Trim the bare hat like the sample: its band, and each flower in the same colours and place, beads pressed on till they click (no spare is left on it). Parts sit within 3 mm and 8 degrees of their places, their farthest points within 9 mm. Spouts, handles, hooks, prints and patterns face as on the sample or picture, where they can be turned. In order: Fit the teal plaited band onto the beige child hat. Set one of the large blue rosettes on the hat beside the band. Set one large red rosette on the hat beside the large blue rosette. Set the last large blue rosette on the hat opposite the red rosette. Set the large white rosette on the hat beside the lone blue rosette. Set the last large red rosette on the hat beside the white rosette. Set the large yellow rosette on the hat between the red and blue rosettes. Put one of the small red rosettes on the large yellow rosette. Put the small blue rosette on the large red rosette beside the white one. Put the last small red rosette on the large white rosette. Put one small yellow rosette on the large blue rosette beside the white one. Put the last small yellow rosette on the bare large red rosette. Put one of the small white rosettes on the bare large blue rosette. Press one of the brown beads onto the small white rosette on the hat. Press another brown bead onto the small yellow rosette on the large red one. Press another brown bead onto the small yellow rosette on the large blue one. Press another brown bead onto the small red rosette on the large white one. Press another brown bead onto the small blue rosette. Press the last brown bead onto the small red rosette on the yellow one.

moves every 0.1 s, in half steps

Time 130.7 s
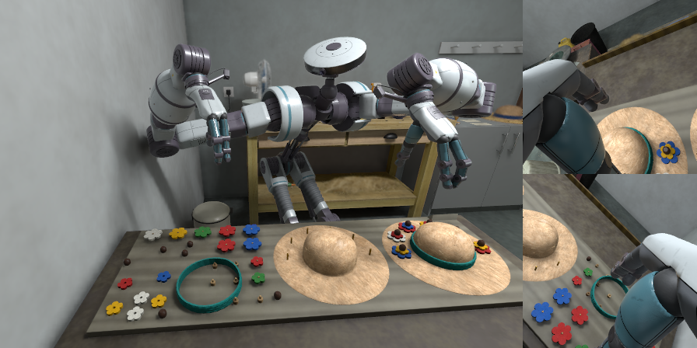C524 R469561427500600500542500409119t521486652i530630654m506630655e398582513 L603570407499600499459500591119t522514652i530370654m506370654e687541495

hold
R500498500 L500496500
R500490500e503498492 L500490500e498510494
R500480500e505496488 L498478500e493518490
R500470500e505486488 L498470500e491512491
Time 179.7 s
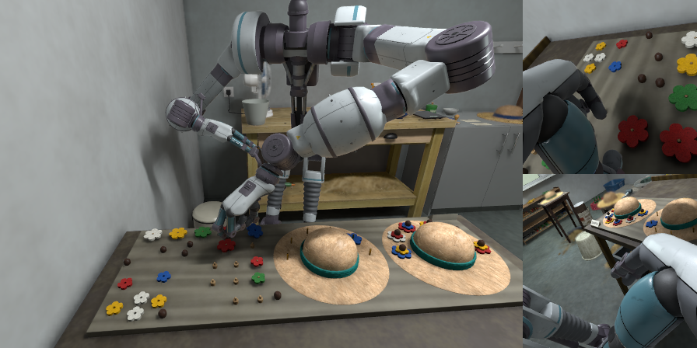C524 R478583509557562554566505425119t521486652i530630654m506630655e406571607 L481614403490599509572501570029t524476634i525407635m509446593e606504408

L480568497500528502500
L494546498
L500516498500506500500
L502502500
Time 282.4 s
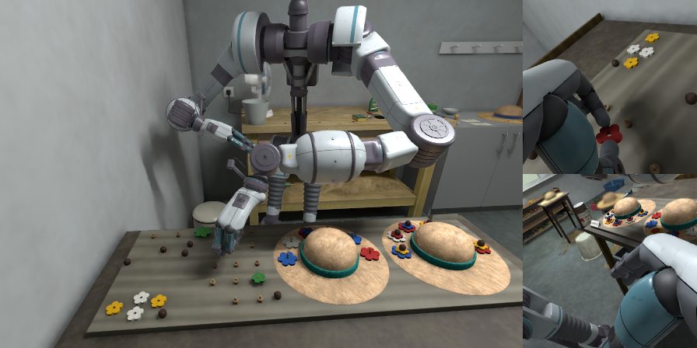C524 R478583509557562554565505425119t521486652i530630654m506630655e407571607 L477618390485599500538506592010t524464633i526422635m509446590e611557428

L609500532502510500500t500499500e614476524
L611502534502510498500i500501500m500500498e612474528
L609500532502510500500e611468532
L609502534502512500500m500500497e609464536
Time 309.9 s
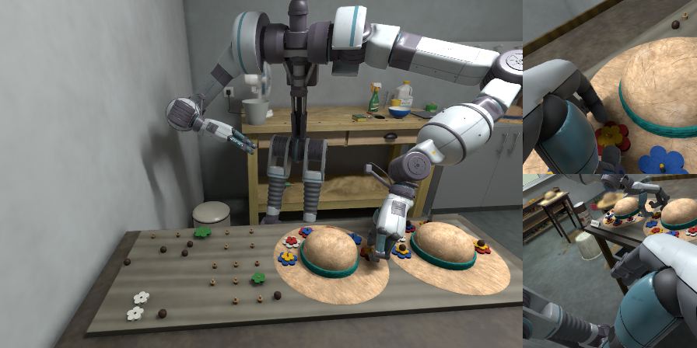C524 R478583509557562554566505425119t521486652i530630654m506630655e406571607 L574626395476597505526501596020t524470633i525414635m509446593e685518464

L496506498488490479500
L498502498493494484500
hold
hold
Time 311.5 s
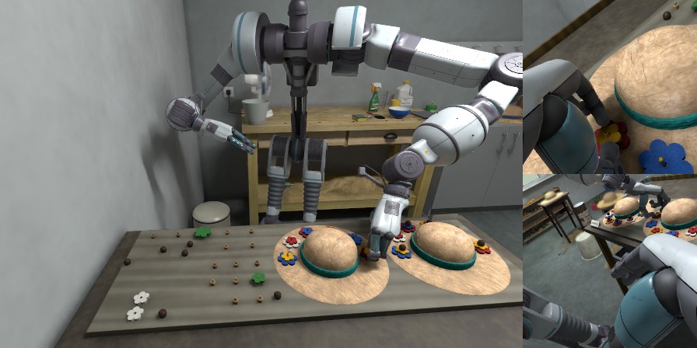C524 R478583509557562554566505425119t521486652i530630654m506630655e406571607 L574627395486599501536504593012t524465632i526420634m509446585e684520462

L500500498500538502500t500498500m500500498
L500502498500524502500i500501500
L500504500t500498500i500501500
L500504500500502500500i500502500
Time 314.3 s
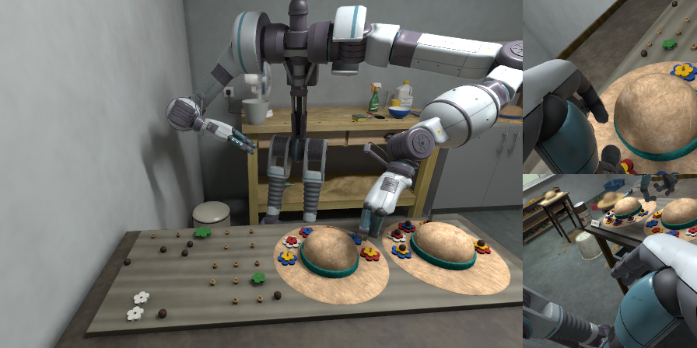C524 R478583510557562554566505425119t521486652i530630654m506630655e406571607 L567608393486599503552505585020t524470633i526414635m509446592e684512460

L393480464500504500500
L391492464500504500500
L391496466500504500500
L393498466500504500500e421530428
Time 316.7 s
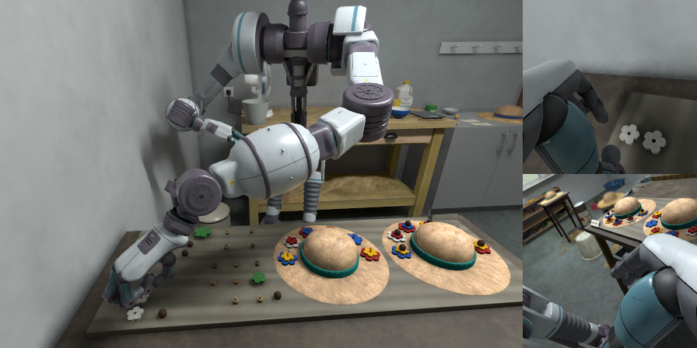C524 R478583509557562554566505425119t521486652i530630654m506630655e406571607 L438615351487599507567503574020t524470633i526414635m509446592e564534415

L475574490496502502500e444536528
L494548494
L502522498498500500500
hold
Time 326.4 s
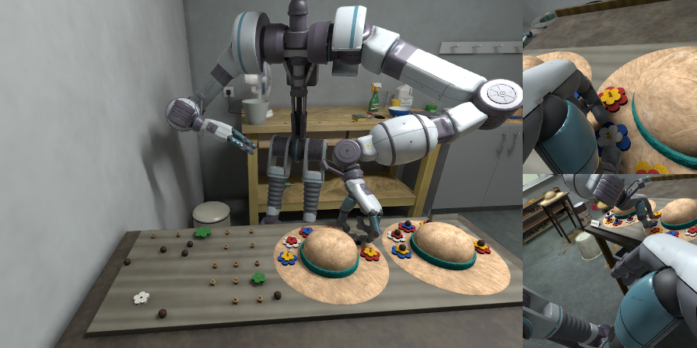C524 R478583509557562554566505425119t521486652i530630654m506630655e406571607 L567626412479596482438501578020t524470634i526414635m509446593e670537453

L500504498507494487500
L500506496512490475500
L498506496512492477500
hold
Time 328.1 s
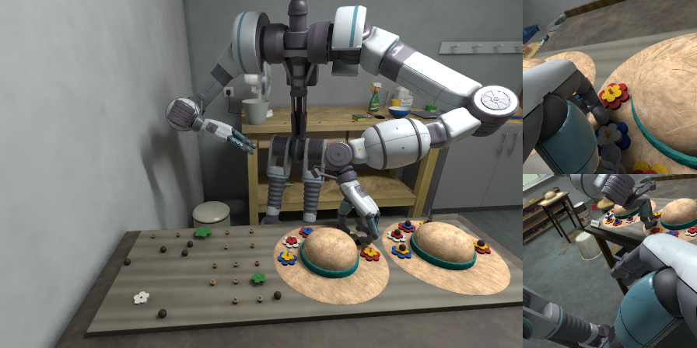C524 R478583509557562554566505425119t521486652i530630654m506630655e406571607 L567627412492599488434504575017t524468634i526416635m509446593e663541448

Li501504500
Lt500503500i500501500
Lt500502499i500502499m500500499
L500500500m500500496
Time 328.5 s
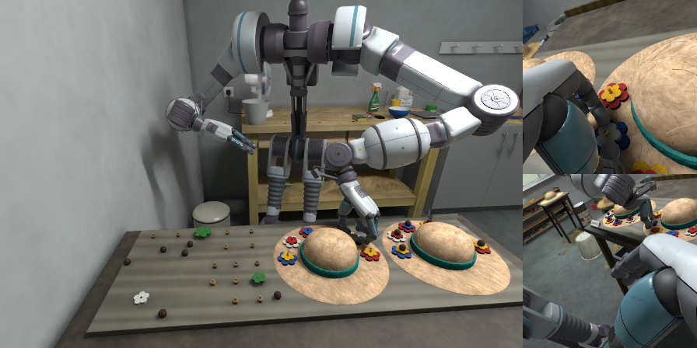C524 R478583509557562554566505425119t521486652i530630654m506630655e406571607 L567627412492599488434504575013t524466633i526420635m509446592e663540447

L500498500500502500500t500499500i500503499
L500496500498512500500m500500496
L500498500498522500500t500498500m500500496
L502500500500526500500t500498499i500502499m500500496
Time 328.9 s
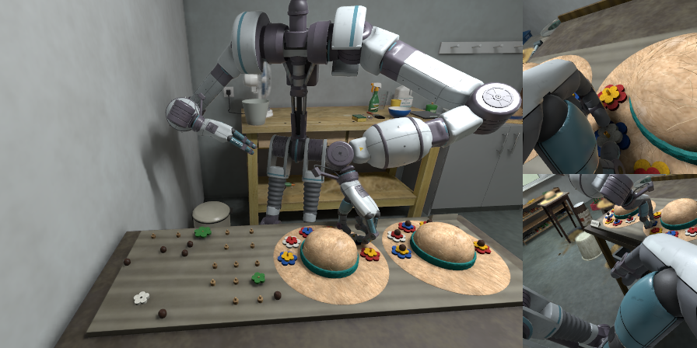C524 R478583509557562554566505425119t521486652i530630654m506630655e406571607 L567627412491599488440505580012t524466633i526421635m509446587e665539448

L502500500500526500500t500498499i500503499m500500497
L500502500
L500504500500506502500m500500499
Li500502500
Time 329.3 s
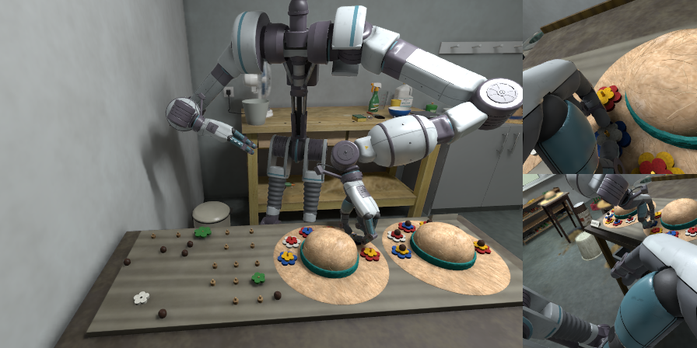C524 R478583509557562554566505425119t521486652i530630654m506630655e407571607 L567627412490599489450505587011t524465633i526422635m509446584e668536450

hold
Lm500500501
hold
Lm500499500
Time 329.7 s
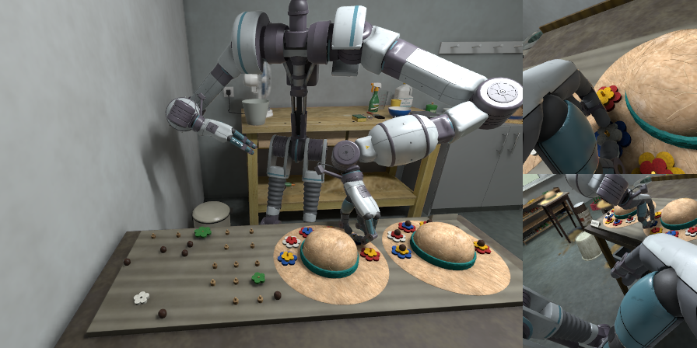C524 R478583509557562554566505425119t521486652i530630654m506630655e407571607 L567627412489599489450504587011t524465633i526422635m509446585e668536450

Li500501500m500500499
Lt500501500i500499500
hold
Lt500502500i500499500
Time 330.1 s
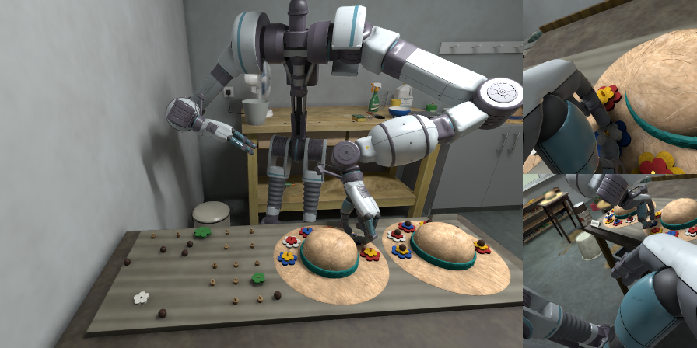C524 R478583509557562554566505425119t521486652i530630654m506630655e406571607 L567627412489599489450504587012t524465633i526421635m509445584e668536450

Lt500502500i500498500
Lt500504500i499496500
hold
hold
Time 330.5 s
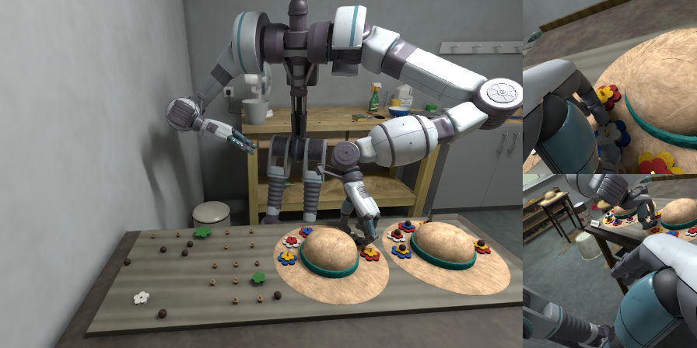C524 R478583509557562554566505425119t521486652i530630654m506630655e406571607 L567628412489599489450504587017t524469632i526418635m509445584e668536450

hold
hold
hold
hold
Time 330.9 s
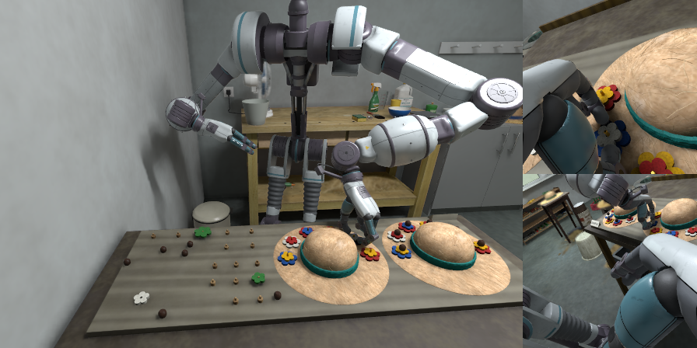C524 R478583509557562554566505425119t521486652i530630654m506630655e406571607 L567628412489599489450504587018t524470632i526417635m509445584e668536450

hold
hold
L502500500
hold
hold
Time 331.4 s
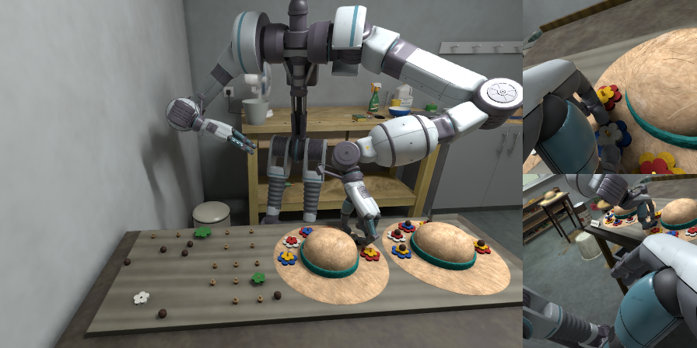C524 R478583509557562554566505425119t521486652i530630654m506630655e406571607 L568627412489599489450504587018t524470632i526417635m509445584e668536450

Lt500499500i500499500m500500504
L500496500m500500506
L500482500t500499501m500500507
L498460500500502500500m500500505
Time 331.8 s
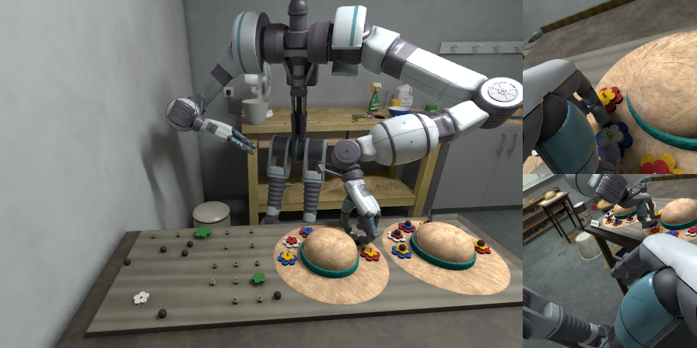C524 R478583509557562554566505425119t521486652i530630654m506630655e406571607 L568625412489599489450504587017t524469633i526416635m509446590e668536450

L498434500500504500500e512466495
L494418496500506500500m500500502
L472420476500508498500
L445436454502510500500
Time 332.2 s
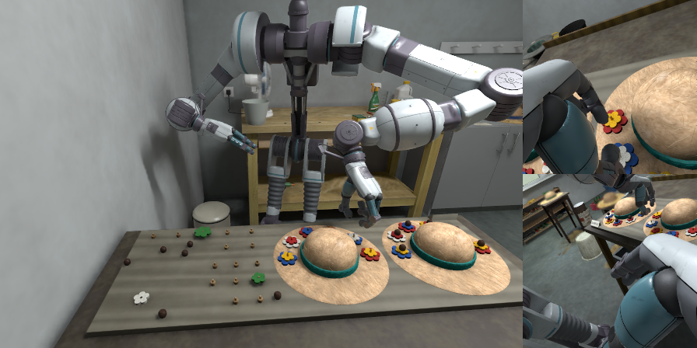C524 R478583510557562554566505425119t521486652i530630654m506630655e406571607 L564610409489599489455505589017t524469634i526416635m509446593e670530449

L423460437502510500500e446506448
L417480430500508500500e434512443
L413492428500508500500e426518443
L413494428500508500500e426518449
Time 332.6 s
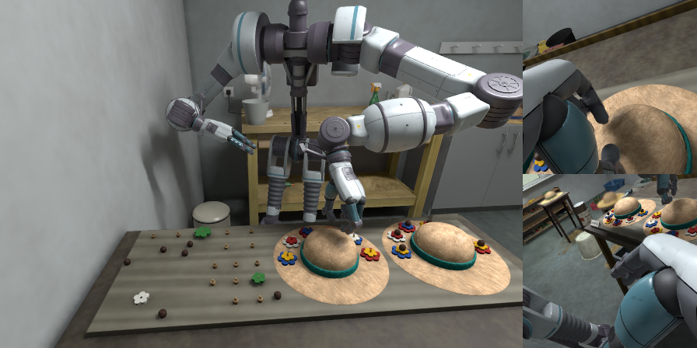C524 R478583509557562554566505425119t521486652i530630654m506630655e406571607 L549606397489599491459504591017t524469634i526416635m509446593e658532438

L413496430500510500500e424516453
L413500430498510500500e425514455
L413502430498510500500e425512457
L415506430498510500500e425512461
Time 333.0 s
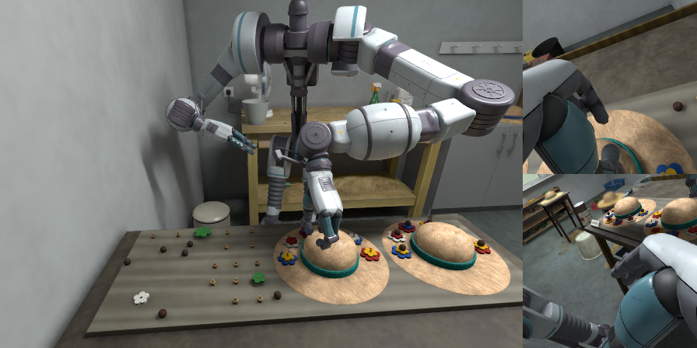C524 R478583509557562554566505425119t521486652i530630654m506630655e406571607 L529606381489599492466504594017t524469634i526416635m509446593e642535429

L415512428498508502500e423512465
L419526432498508502500e424516471
L427548439498510502500e428524481
L438566448498510502500e437530489
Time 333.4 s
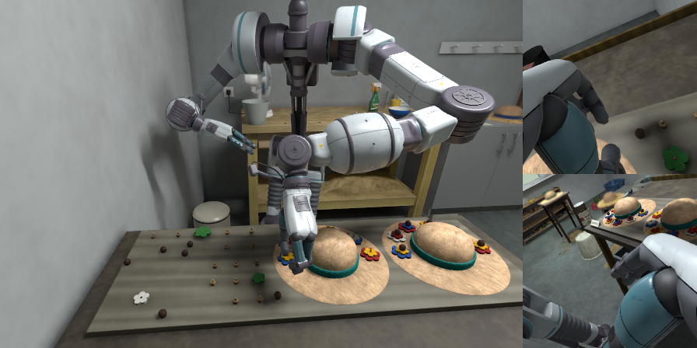C524 R478583509557562554566505425119t521486652i530630654m506630655e406571607 L513612368488599493472503596017t524469634i526416635m509446593e626538422

L459576467498508502500e454534499
L481574483498506500500e472532504
L496548494
hold
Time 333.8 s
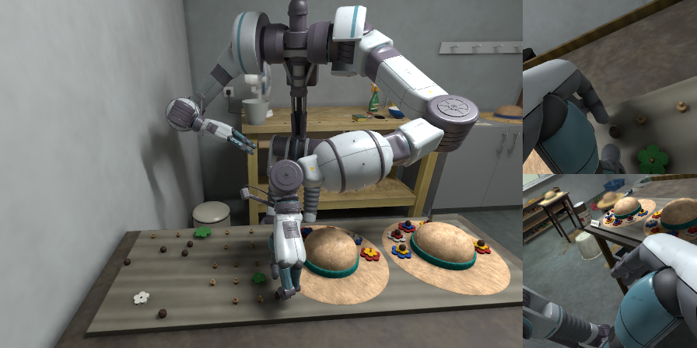C524 R478583509557562554566505425119t521486652i530630654m506630655e406571607 L509624364488599493476504597017t524469634i526416635m509446593e619543422

hold
hold
hold
hold
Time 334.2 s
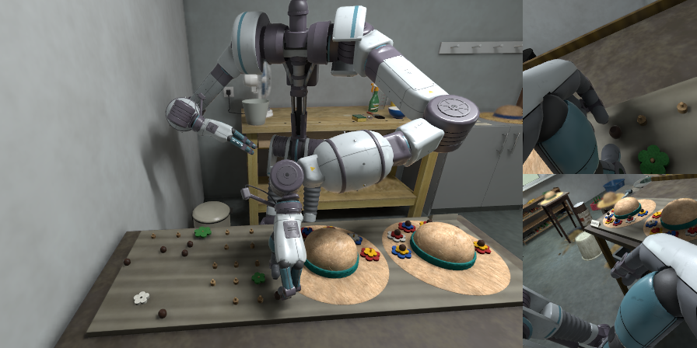C524 R478583509557562554566505425119t521486652i530630654m506630655e406571607 L509624364488599493476504597017t524469634i526416635m509446593e619544422

L499502490t500498500
L499502482t500496499i500503500m500500499
L497504482t500498500i500501501m499500500
L497506488t500498499i500502500m499500500
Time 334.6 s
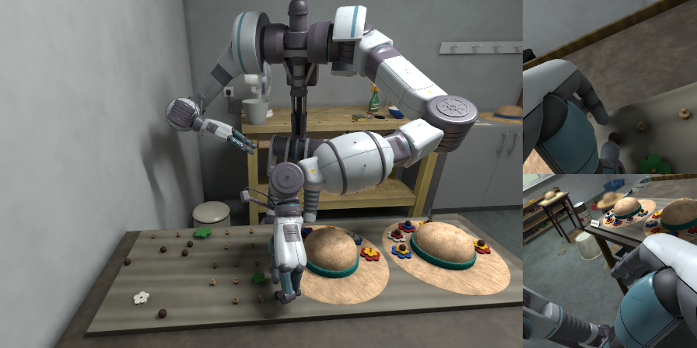C524 R478583509557562554566505425119t521486652i530630654m506630655e406571607 L509625362488599493476504597014t524466633i526418635m509446592e618544422

L498514494t500493498i501506498m500500497
L500520496t500501500i500501500m501500500
L500524500t500498499i501504499m501500499
L500520500t500503501i500497501m500500502
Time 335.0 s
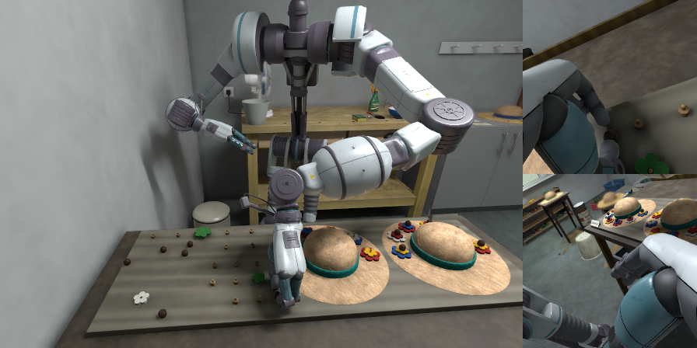C524 R478583509557562554566505425119t521486652i530630654m506630655e406571607 L509629361488599493476504597010t524464632i526421634m509446591e617545422

L500512500
L500504500i499497501
hold
hold
Lt500497500i501503500
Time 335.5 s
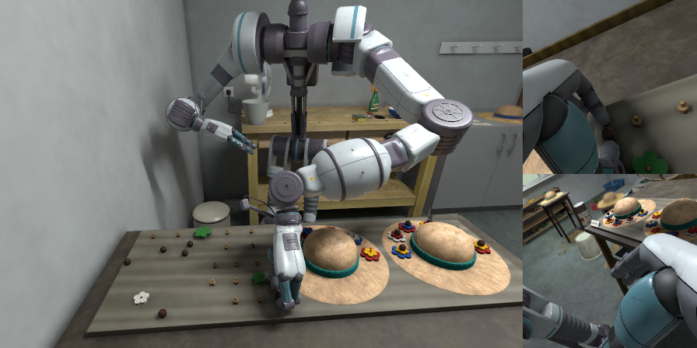C524 R478583509557562554566505425119t521486652i530630654m506630655e406571607 L508630361488599493476504597013t524465633i526418635m508446593e617546423

Lt500495500i501505500
hold
Li500505500
Li500505500
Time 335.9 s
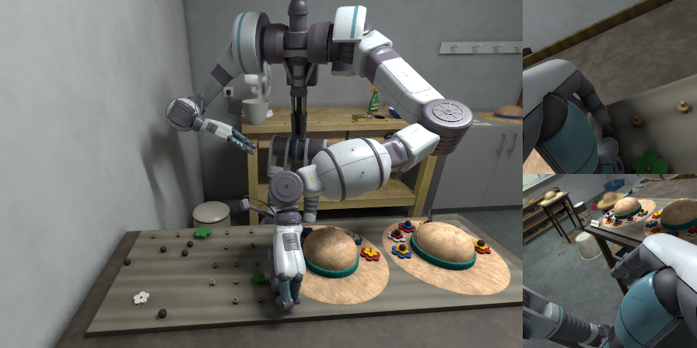C524 R478583509557562554566505425119t521486652i530630654m506630655e406571607 L508630361488599493476504597005t524460633i527424635m508446593e617546423

Li500505500
Lt500503500i500501500
Lt500497498i501504498m500500499
Lt501491496i502508495m500501496
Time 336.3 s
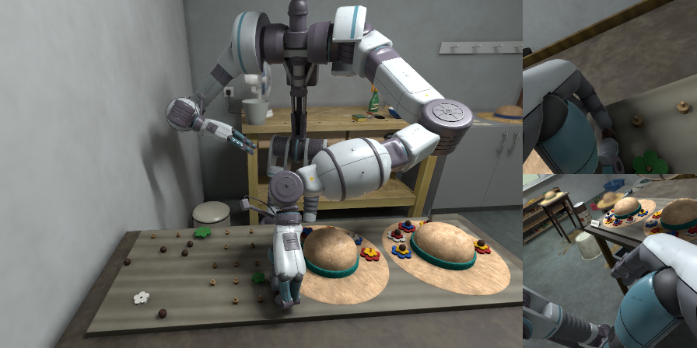C524 R478583509557562554566505425119t521486652i530630654m506630655e406571607 L509630361488599493476504597004t524461632i527427635m508446592e617546423

Lt501487495i502512494
L500490500m500500496e502490496
L500470500t501488495i502512494m500500496e506480494
L500442500t502487495m500500496e511472491
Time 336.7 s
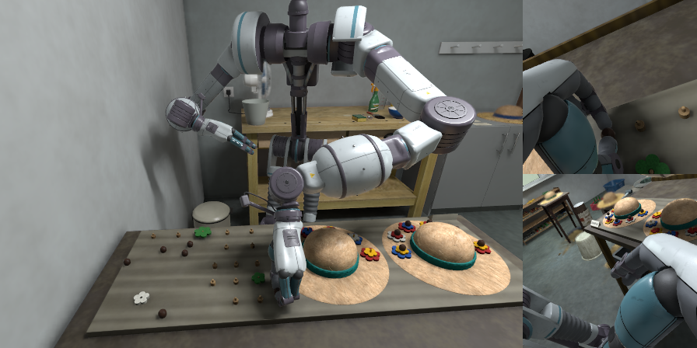C524 R478583509557562554566505425119t521486652i530630654m506630655e406571607 L509627361488599492476504597002t524459632i527428635m509446587e617544422

L500418502i503513494m500500496e517464489
L515410515m500500496e533460492
L541418535e558462504
L566442557i501513493m500500496e580470518
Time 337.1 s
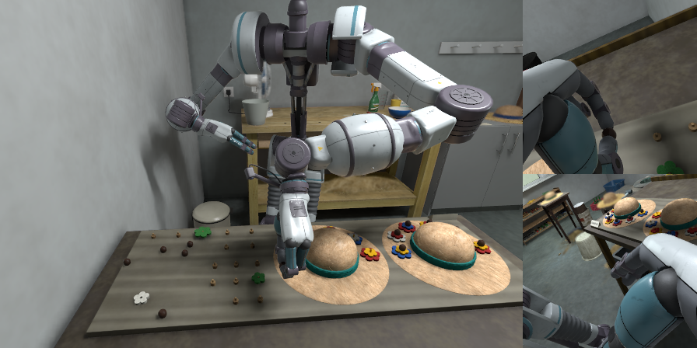C524 R478583509557562554566505425119t521486652i530630654m506630655e406571607 L514609365487599492476505597001t524459633i529428636m509446582e624537421

L581466572e590478530
L588484578e593482537
L588498580m500498499e593486541
L588500580e590484546
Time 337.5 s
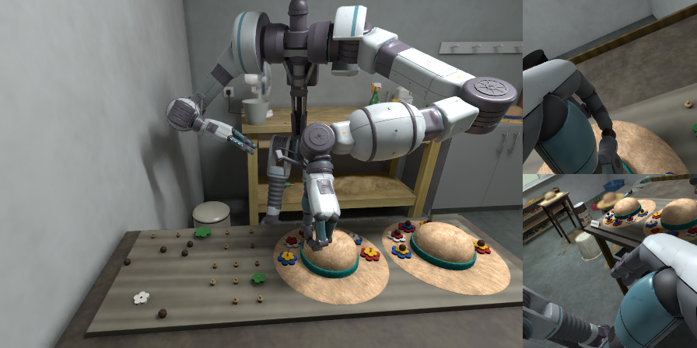C524 R478583509557562554566505425119t521486652i530630654m506630655e407571607 L531605380487599492476505597002t524459633i527428635m509445579e642533428

L590504580e588482550
L590500580e588478554
L590504580e586476558
L588506580e583476562
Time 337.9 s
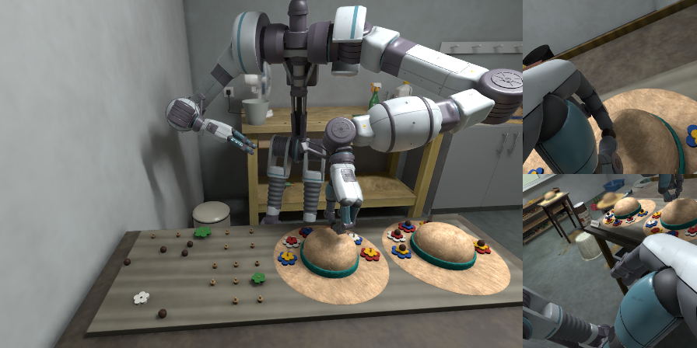C524 R478583509557562554566505425119t521486652i530630654m506630655e406571607 L549606397487599492476505597002t524459633i527428635m509444579e660529439

L588510578e579472564
L584528576e571476563
L579546568
L562562554
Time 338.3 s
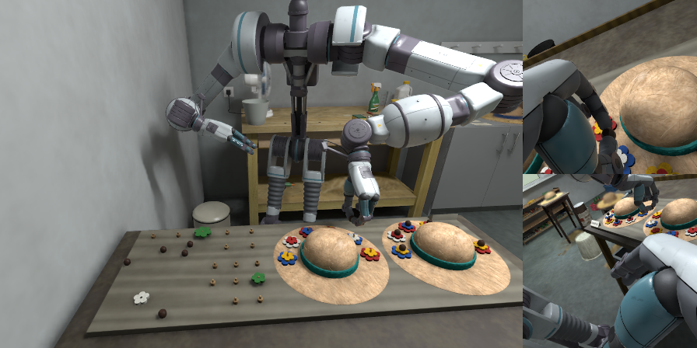C524 R478583509557562554566505425119t521486652i530630654m506630655e407571607 L566612411488599492476505597002t524459633i527428635m509444579e675525452

L541572535
L519560517
L506532506
hold
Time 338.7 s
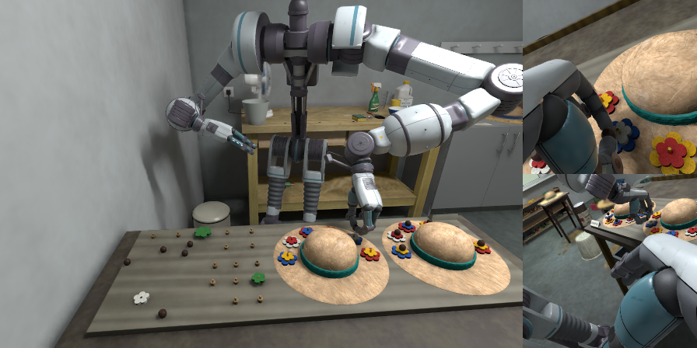C524 R478583509557562554566505425119t521486652i530630654m506630655e406571607 L569622415488599492476505597002t524459633i527428635m509444579e677527456

hold
L500500500
L498500494
L493498486
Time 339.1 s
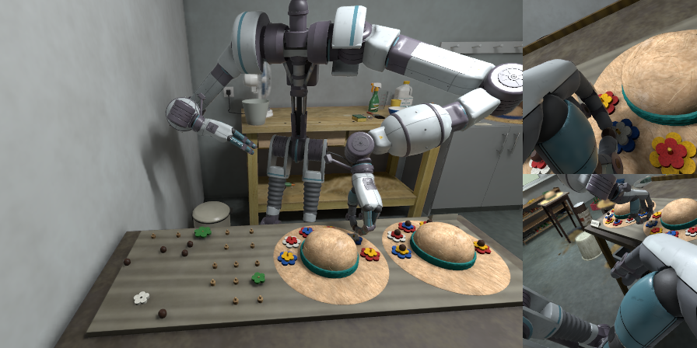C524 R478583509557562554566505425119t521486652i530630654m506630655e406571607 L569622414488599492476505597002t524459633i527428635m509444579e677527456

L489500483
L491504487
L493508492
L498508496
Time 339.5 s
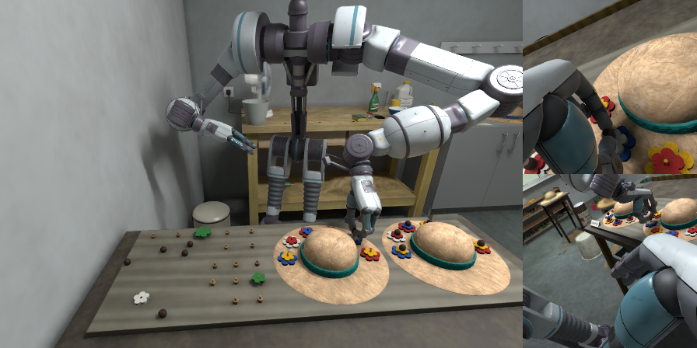C524 R478583509557562554566505425119t521486652i530630654m506630655e406571607 L568622412488599492476504597002t524459633i527428635m509444579e675528455

L500510500
L502508500e498498496
L500506500
L500506498
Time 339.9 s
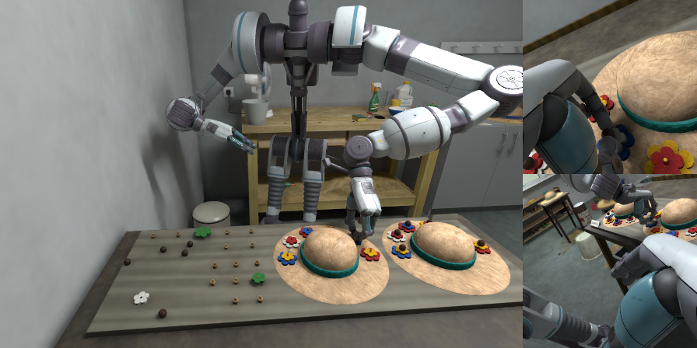C524 R478583509557562554566505425119t521486652i530630654m506630655e406571607 L567624411488599492476505597002t524459633i527428635m509444579e675528454

L500508500
hold
hold
hold
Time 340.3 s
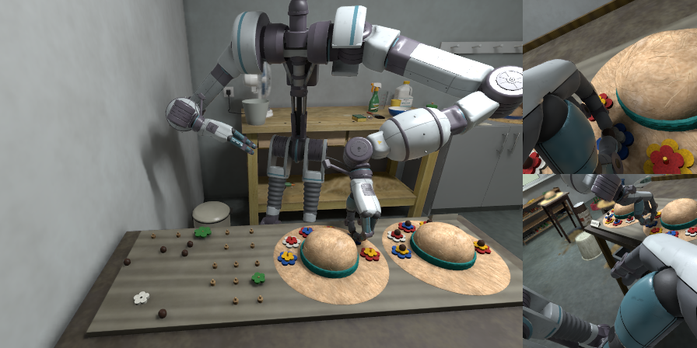C524 R478583509557562554566505425119t521486652i530630654m506630655e406571607 L568625411488599492476504597002t524459633i527428635m509444579e675529454

hold
hold
L500504500
L500512500
L500518500
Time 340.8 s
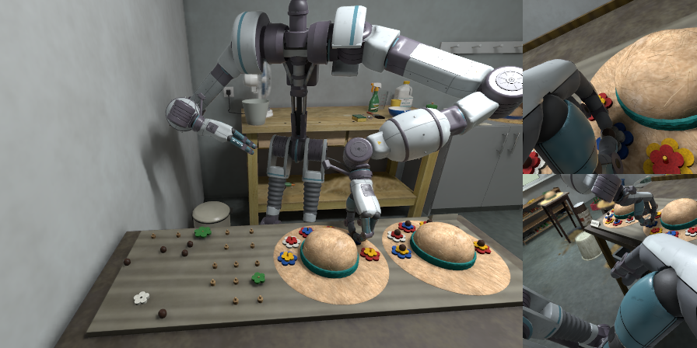C524 R478583509557562554566505425119t521486652i530630654m506630655e406571607 L567625411488599492476504597002t524459633i527428635m509444579e675529454

L500520500
L502526500
L500528500
L500528500
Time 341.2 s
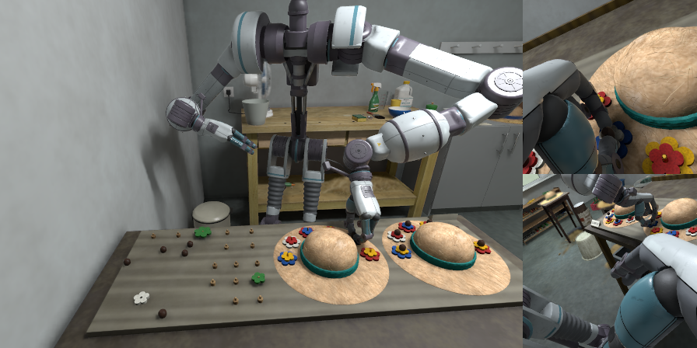C524 R478583510557562554566505425119t521486652i530630654m506630655e407571607 L567626411487599492476505597003t525459631i527428634m509444579e674530454

L502524500
L502514500
L500502500
L500496500
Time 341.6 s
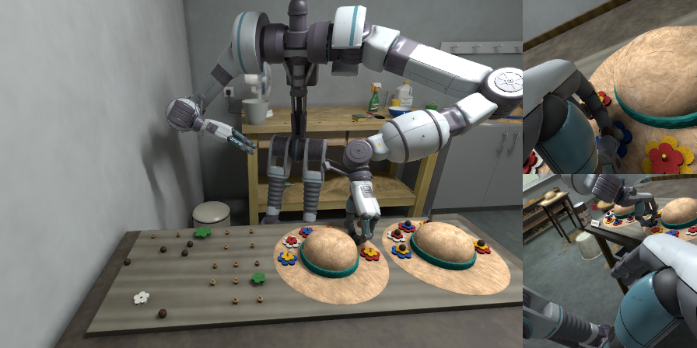C524 R478584510557562554566505425119t521486652i530630654m506630655e407571607 L567626411487599492476504597002t525459631i527427635m509444579e675530454

L500492500
hold
hold
L500498500
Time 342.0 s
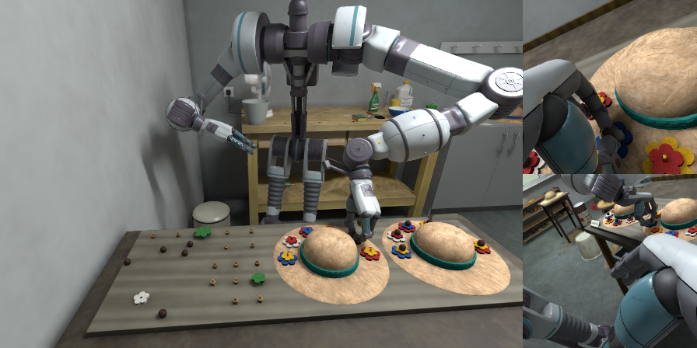C524 R478583509557562554566505425119t521486652i530630654m506630655e406571607 L567625411488599492476505597002t525459632i527428636m509444579e675530454

hold
hold
Lt501489496i502511494m500500499
Lt501495498i501505497
Lt500501500i499500500m500500501
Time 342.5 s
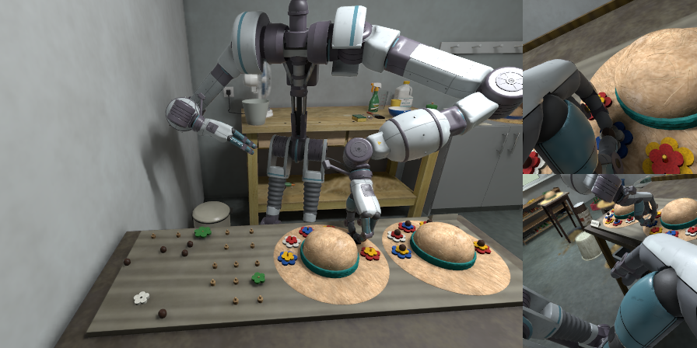C524 R478583509557562554566505425119t521486652i530630654m506630655e406571607 L568625411488599492476505597002t525459632i527427636m509444578e675529454

Li500499500m500500501
Lt500501500
Lt500501500i500499500
Lt500502500i500498500
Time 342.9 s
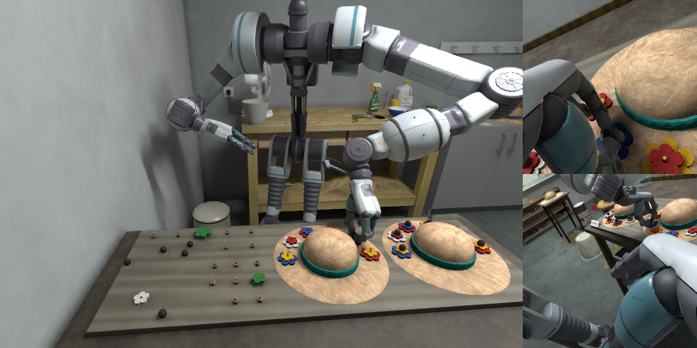C524 R478583509557562554566505425119t521486652i530630654m506630655e406571607 L567625411488599492476505597005t524461633i527426636m509444580e675529454

Lt500507501i499492500m500501502
Lt500507500i499492499m500501507
Lt500504500m500502509
L500500500t500499500i499498500m500501509
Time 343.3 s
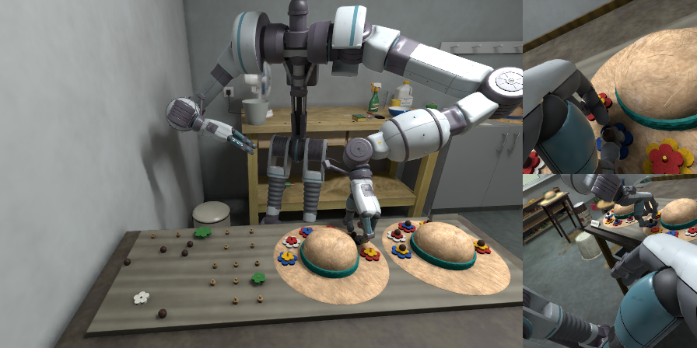C524 R478583509557562554566505425119t521486652i530630654m506630655e406571607 L567625411488599492476504597015t524467633i526418635m509446586e675529454

L500486500t500498500m500500506
L500466500m500499504e506480498
L498440500
L492422499500502500500
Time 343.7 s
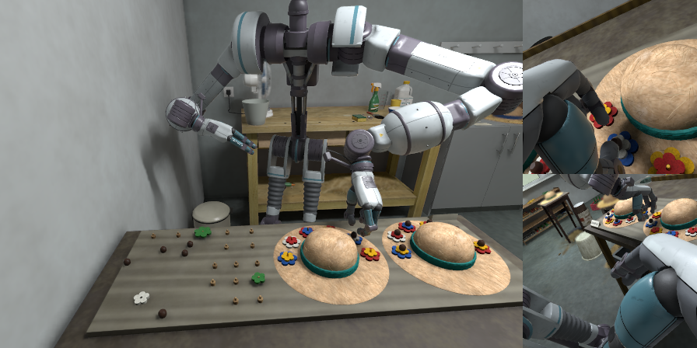C524 R478583509557562554566505425119t521486652i530630654m506630655e406571607 L567617411487599492476505597013t524465633i526418636m509446592e676526454

L467424484500504500500m500500501
L435442467
L410468454502504500500e433524435
L400484449e421528428
